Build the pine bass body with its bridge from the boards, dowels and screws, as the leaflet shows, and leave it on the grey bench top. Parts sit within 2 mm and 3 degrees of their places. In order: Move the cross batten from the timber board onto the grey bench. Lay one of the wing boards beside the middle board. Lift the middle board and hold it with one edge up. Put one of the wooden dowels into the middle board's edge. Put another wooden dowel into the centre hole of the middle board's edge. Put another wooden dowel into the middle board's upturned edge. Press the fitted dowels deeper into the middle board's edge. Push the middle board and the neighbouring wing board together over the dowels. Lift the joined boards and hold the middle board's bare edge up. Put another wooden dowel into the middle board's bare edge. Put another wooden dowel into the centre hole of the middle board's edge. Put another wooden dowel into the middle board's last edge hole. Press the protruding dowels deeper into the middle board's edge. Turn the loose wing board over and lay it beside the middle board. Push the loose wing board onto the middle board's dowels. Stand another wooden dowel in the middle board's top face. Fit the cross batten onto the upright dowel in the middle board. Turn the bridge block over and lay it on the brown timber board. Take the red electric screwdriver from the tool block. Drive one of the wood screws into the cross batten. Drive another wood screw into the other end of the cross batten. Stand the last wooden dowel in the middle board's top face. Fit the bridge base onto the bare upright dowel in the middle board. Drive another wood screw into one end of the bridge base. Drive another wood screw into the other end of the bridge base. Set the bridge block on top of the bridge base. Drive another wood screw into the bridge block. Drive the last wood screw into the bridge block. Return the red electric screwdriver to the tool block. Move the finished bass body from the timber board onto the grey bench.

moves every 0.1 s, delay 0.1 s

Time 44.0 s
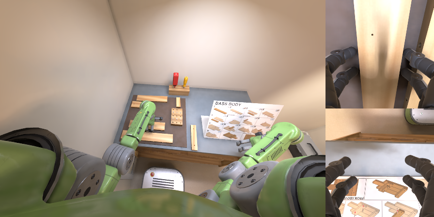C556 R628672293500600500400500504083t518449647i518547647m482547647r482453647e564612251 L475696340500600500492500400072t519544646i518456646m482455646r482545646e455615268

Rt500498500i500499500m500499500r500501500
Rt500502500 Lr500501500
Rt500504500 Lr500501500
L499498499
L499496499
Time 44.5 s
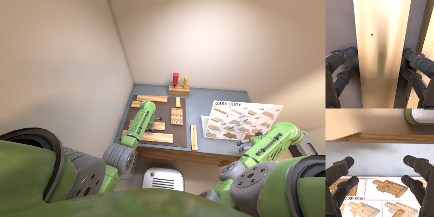C556 R628672293500600500400500504076t518453647i518545647m482545647r482455647e564612251 L475696340500600500492500400072t519544646i518456646m482456646r482545647e455615268

L500490500r500501500
L500483500r500499499
L499478499
L499475499
L499478500
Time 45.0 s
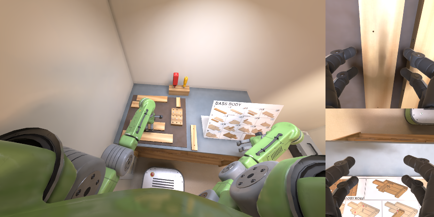C556 R628672293500600500400500504076t518454647i518546647m482545647r482454647e564612251 L475688340500600500492500400072t519544646i518456646m482456646r482544646e455613267

L499485500
L500492499
L500496499
hold
hold
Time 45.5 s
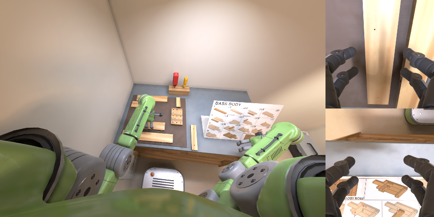C556 R628672293500600500400500504076t518454647i518546647m482545647r482454647e564612251 L475682340500600500492500400072t519544646i518456646m482456646r482544646e455610266

L499500499
hold
hold
R500500499 L499501499
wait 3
B499499498
B495496486
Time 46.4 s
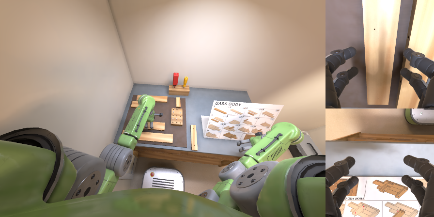C556 R628672293500600500400500504076t518454647i518546647m482545647r482454647e564612251 L475683340500600500492500400072t519544646i518456646m482456646r482544646e455610267

R500499499 B488491468
B482486452
B478483445
B479484448
B483487459
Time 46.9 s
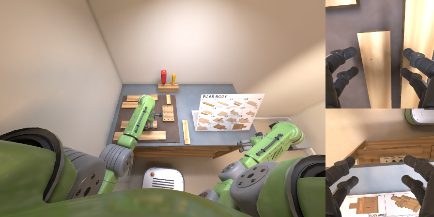C556 R629671292500600500400500504076t518454647i518546647m482546647r482454647e565612249 L476683339500600500492500400072t519544646i518456646m482456646r482544646e456610265

B491493477
hold
hold
hold
hold
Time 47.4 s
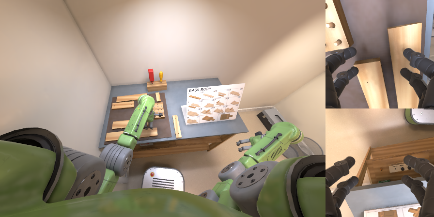C556 R628671294500600500400500504076t518454647i518546647m482546647r482454647e563612251 L475682341500600500492500400072t519544646i518456646m482456646r482544646e454610267

hold
L503497496
hold
hold
hold
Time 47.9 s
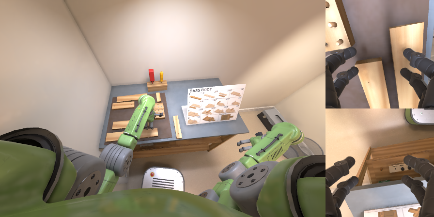C556 R628672293500600500400500504076t518454647i518546647m482546647r482454647e563612251 L475682341500600500492500400072t519544646i518456646m482456646r482544646e454610267

R497499502 L497500501
R498500509 L495499500500499500500t500502500i500499500m500499500r500501500
R497501519e503499504 L491498500500497500500e498504500
R492502532500501500500 L488497504500496500500
R486502542500502500500 L486497509500496500500m500499500
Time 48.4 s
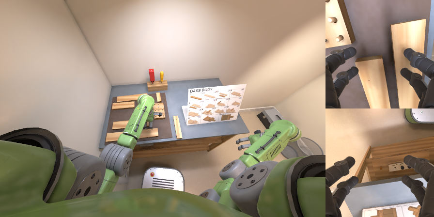C556 R628672297500600500400500504076t518454647i518546647m482546647r482454647e565611252 L474682341500600500494500400074t519545646i518455646m482455646r482545646e455610266

R475502543500503500500 L485497512500495500500
R465502540 L484498512500495500500
R459502536501502500500 L484497511500496500500
R457502533 L485496511501496500500
R456502530501502500500 L485496510501495500500
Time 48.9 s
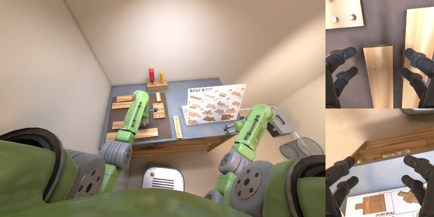C556 R614673319500600499400500508076t518454647i518546647m482546647r482454647e564610259 L466680346500600499502499400075t519546646i518455646m482455646r482545646e454610271

R455501528501504500500 L484497509500495500500
R453502526501505501500 L483497508500496500500
R452502524501506501500 L483497506500496500500
R451501521500507501500 L481497503500495501500
R450501518500509501500 L480496501501495501500
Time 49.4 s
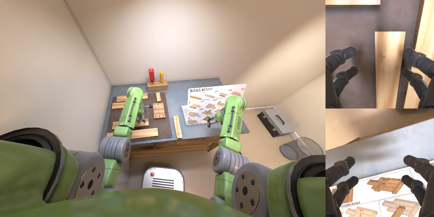C556 R589675334501600500401501516076t518454647i518546647m482546647r482454647e558609263 L458679352501600499510499401075t519546646i518455646m482455646r482545646e452609275

R448501515501510501500 L481496499501495500500
R447502511501510501500 L481496499500495500500
R447502508500510501500 L481496499500495500500
R447502506500510500500 L481496499500495500500
R447502504501510500500 L481497498500495501500
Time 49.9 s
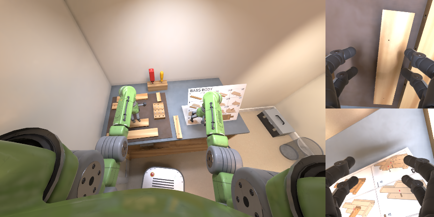C556 R561676342500600500406500533076t518454647i518546647m482546647r482454647e552608266 L447677352500600500519500402075t519546646i518455646m482455646r482545646e450608275

R447502500501510501500 L482497498500495501500
R447502496500510501500 L482497497500495500500
R447501494500511501500 L481496497500495500500
R447501491500511501500 L481496497500495500500
R448502488500512501500 L482496497500494500500
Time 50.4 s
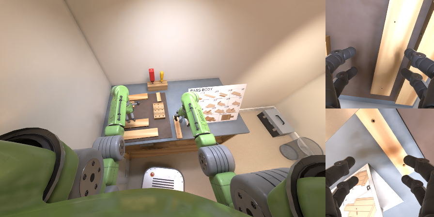C556 R533677342501600500414501551076t518454647i518546647m482546647r482454647e545606266 L437676351500600500529500404075t519546646i518455646m482455646r482545646e447608275

R449503485500513501500 L482496496500494501500
R450502482500515501500 L482496495500495501500
R452502478500518501500 L482496495500495500500
R453503474500522501500 L483496495500494500500
R456504472500527501500e494497497 L482496496500494501500e495519501
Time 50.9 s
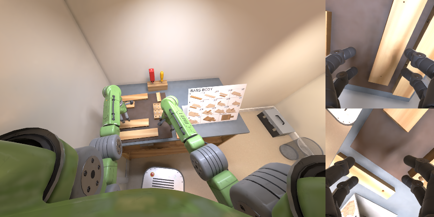C556 R505678333501600500431501572076t518454647i518546647m482546647r482454647e538605264 L427674350500600500538499408075t519546646i518455646m482455646r482545646e445607275

R458504473500531501500 L482496498500495501500
R457505480500531501500 L482496500500495500500
R455506489500527501500 L483496502500494500500
R456506499500520501500 L485497502500495500500
R460505505500513501500 L486497502500496501500
